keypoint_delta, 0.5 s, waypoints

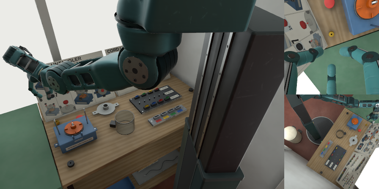R -460 559 745, 0 100 0, -33 0 -94, 38, tips 0 -27 152, 24 14 152, -24 14 153. Base. Camera 759, 0 60 80, 100 0 0

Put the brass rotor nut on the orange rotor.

R500628500502500505499500496t500501500i500500500m500500500 B500500500
